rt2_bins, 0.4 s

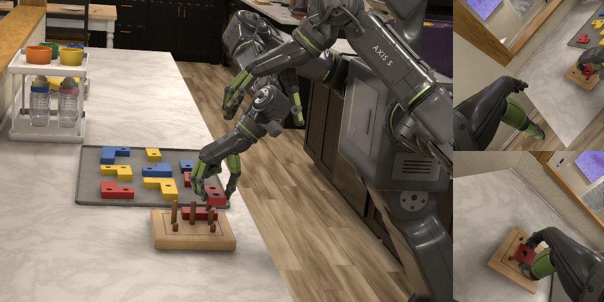R 431 91 1028, 1 -1 -100, 100 5 1, 33, tips 15 24 124, 23 71 125, 7 72 125, -10 43 56, -22 42 51. L 402 349 1264, 0 -1 -100, -96 29 0, 96, tips 15 12 123, 21 -106 124, 4 -106 125, -13 -107 122, -28 -104 102. Base. Camera 687 1575 1555, -17 -95 -28, -98 15 9

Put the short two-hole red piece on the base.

0 129 130 113 129 128 122 207 128 128 128 128 128 128 128 129 129 128 128 128 128 128 128 128 127 128 128 128 128 0 128 128 128 128 128 128 128 128 128 128 128 128 128 128 128 128 128 128
